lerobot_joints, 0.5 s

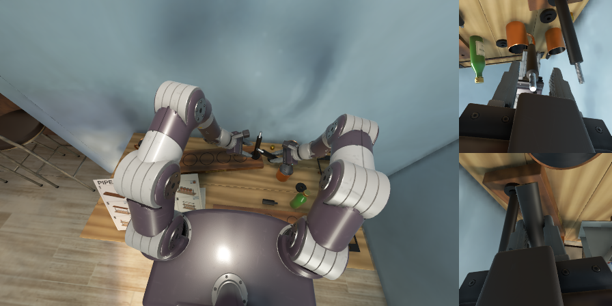R joints 19 39 44 76 68 46 7, 482 -178 151, 21 63 -75, -97 2 -26, 26. L joints -13 27 33 100 100 37 4, 457 -41 241, 23 -66 -71, 95 0 30, 46. Torso joints 809. Base. Camera 13 6 891, 54 5 -84, 9 -100 0
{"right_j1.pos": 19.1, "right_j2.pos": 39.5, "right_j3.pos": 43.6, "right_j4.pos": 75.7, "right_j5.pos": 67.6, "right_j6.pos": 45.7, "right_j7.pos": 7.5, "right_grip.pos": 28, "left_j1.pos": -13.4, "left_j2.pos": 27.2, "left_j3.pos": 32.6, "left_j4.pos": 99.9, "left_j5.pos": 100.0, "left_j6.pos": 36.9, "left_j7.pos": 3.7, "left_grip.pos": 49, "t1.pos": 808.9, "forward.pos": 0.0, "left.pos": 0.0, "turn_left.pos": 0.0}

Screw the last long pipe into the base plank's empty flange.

{"right_j1.pos": 18.6, "right_j2.pos": 39.3, "right_j3.pos": 45.0, "right_j4.pos": 75.1, "right_j5.pos": 70.1, "right_j6.pos": 46.4, "right_j7.pos": 3.3, "right_grip.pos": 14, "left_j1.pos": -13.7, "left_j2.pos": 27.3, "left_j3.pos": 32.6, "left_j4.pos": 99.7, "left_j5.pos": 100.2, "left_j6.pos": 36.8, "left_j7.pos": 3.7, "left_grip.pos": 49, "t1.pos": 809.0, "forward.pos": 0.0, "left.pos": 0.0, "turn_left.pos": 0.0}
